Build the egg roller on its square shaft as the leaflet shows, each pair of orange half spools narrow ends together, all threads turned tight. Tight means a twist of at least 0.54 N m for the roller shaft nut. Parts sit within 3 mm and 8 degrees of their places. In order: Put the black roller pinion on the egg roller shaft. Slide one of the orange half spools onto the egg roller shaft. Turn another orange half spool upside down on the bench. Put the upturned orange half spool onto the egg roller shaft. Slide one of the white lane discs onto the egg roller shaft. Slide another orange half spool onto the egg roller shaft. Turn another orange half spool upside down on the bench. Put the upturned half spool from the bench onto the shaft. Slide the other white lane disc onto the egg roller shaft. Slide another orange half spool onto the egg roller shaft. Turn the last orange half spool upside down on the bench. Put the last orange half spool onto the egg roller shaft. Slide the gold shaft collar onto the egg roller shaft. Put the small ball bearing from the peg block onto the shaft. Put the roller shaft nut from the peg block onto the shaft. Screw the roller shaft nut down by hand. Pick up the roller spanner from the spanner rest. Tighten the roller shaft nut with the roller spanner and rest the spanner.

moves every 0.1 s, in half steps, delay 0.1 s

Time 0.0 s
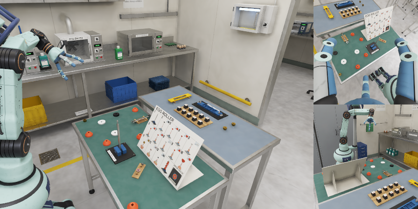C529 R379602541575565492468525408142t500418647i571541647m429541647e347566460

hold
R500494500
R500480500e500482500
R500462500e498464499
R502454501e498454499
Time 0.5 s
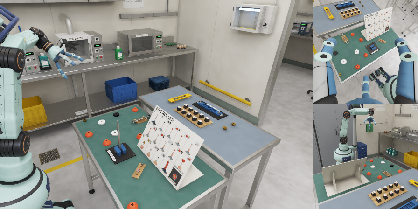C529 R379597541575565492469525408142t500418647i571541647m429541647e347562460

R502460501e498454499
R500470500e498458499
Re500476500
hold
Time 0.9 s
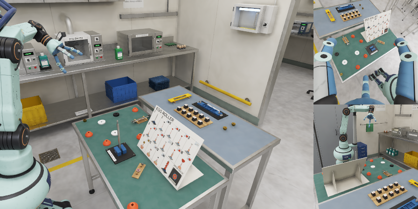C529 R380591541575565492468525408142t500418647i571541647m429541647e347554460

hold
hold
hold
hold
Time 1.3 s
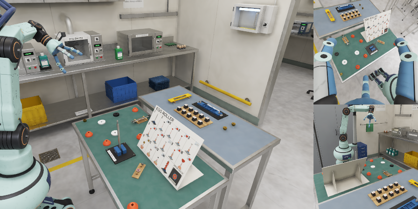C529 R379591541575565492468525408142t500418647i571541647m429541647e347554460

B500502500
B501506500
B501512500
B501517500
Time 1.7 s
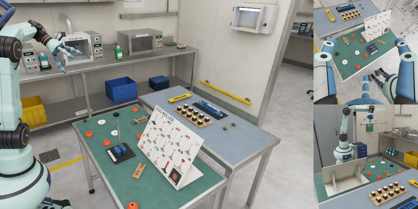C529 R378591543575565492468525408142t500418647i571541647m429541647e346554462

B502521500
B502525500
B502529501
B502532501
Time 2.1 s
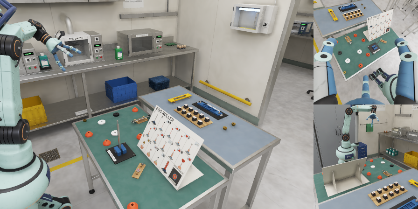C529 R373591552575565492468525408142t500418647i571541647m429541647e340554472

B503534500
B503536500
B503537500
B503536500
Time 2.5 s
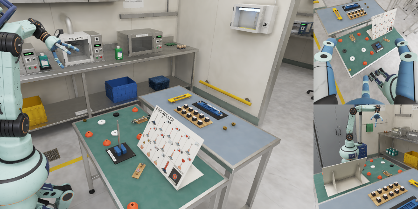C529 R365591566575565492469525408142t500418647i571541647m429541647e333554485

B503536500
B503536501
B503534501
B503532500
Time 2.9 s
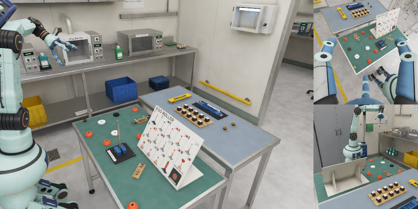C529 R358591580575565492469525408142t500418647i571541647m429541647e325554499

B502529500
B502525500
B502521500
B501516500
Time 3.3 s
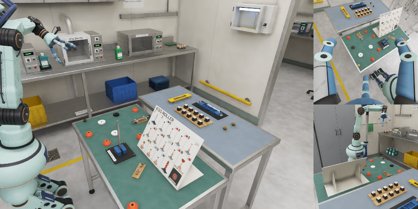C529 R352591590575565492469525408142t500418647i571541647m429541647e320554509

B501511500
B500507500
hold
hold
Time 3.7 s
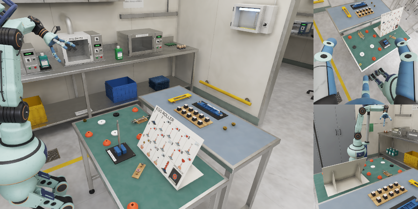C529 R351591593575565492469524408142t500418647i571541647m429541647e318554512

hold
hold
hold
hold
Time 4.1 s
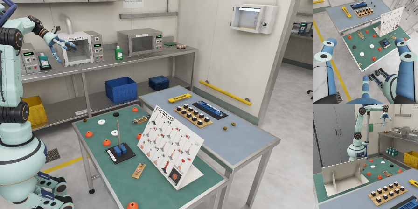C529 R351591592575565492469525408142t500418647i571541647m429541647e318554511

hold
R506508501509506504500t500503500i497498500m503498500
R512518503522514510500t500512500i490494500m510494500
R522530505539526516500i490494500m510494500
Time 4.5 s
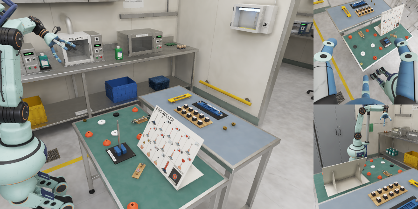C529 R352593593573568493463530412137t500423647i566538647m434538647e319554511

R530542507552538521500t500510499i491495499m509495499
R534548507560546527500t500506500i491495500m509495500
R534550507562550528500t500505500i490495500m510495500
R534550507561554530500t500505500i490494500m510494500
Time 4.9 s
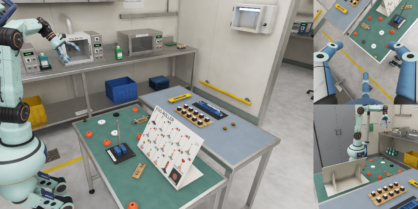C529 R359603595558581503432551448111t500434647i554531647m446531647e321553505

R532548508561556530500t500507500i490494500m510494500
R532548508558558531500t500508500i490494500m510494500
R531546505556558532500t500508500i490494500m510494500
R531548505554558531500t500508500i490494500m510494500
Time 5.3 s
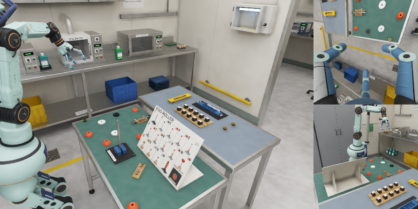C529 R365614597543588518410543506086t500443647i542524647m458524647e322553500

R531546505554558531500t500509500i490494500m510494500
R531546505553560533500t500509500i495498500m505498500
R529544504553560533500t500511500i496498500m504498500
R528546506552560535500i499500500m501499500
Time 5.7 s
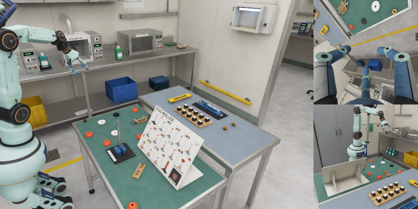C529 R372625598534587536418509557066t500455647i534520647m466520647e321552495

R528546506550560536500t500507499i487493497m513493497
R528548506550562536500t500504500i499499500m501499500
R528548506547560537500t500510498i490494497m510494497
R531550505546562539500t500502500i505503501m495503501
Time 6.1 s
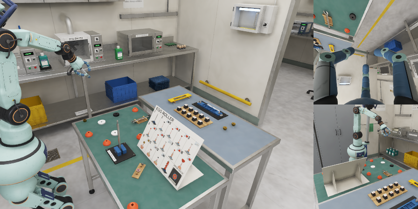C529 R378635600532580551456465582050t500463646i527516646m473516646e321552496

R532554506543564541500
R533556509539564544500t500497501
R533556510537564545500
R534556511531564547500i501500500
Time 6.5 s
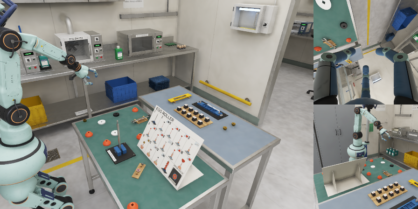C529 R385646602534574558513435575057t500463646i531519647m469518647e325553502

R537558510529564548500
R539562511523566550500
R539560511516566551500
R541562512509568552500
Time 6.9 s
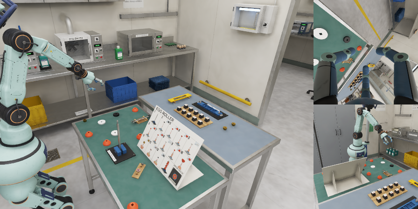C529 R393660605534577553568440543057t500463647i532518647m468519647e333558513

R541562512505568553500
R543562513501568551500
R543564513497570549500
R542564515494574548500
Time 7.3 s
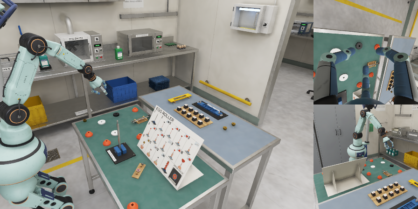C529 R402674607526589538596473498057t500463647i532518647m468519647e344566526

R542564515491576544500
R542564515491576540500
R543564513489578534500
R544564514486580531500
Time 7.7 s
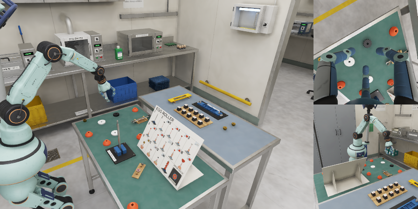C529 R410688609513597519584499445057t500463647i532518647m468519647e356581540

R542566515483578527500
R536576512483572523500
R530582511484560515500
R519570506490536508500
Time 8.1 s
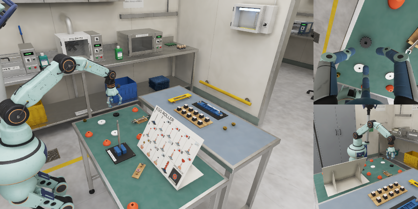C529 R418704611501600501544501410057t500463647i532518647m468519647e366603551

R507546503497514503500
R502524501
hold
hold
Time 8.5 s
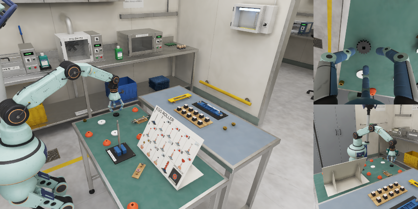C529 R419711612500600500538500408057t500463647i532518647m468519647e368609553

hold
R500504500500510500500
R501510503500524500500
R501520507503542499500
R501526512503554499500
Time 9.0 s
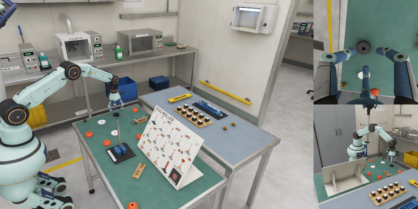C529 R419712612500600500526500404057t500463647i532518647m468519647e368610553

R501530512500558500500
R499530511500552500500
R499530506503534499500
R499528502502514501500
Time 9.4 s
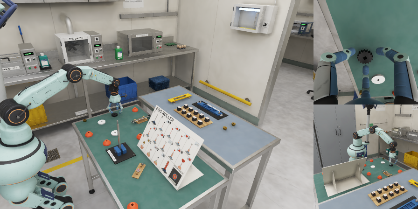C529 R419719615500600500487500401057t500463647i532518647m468519647e369616555

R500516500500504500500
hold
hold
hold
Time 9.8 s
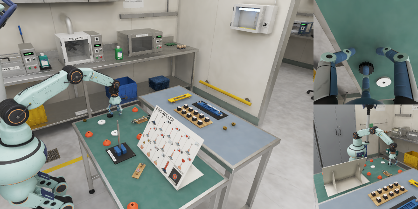C529 R419721615500600500483500401057t500463647i532518647m469519646e369617556

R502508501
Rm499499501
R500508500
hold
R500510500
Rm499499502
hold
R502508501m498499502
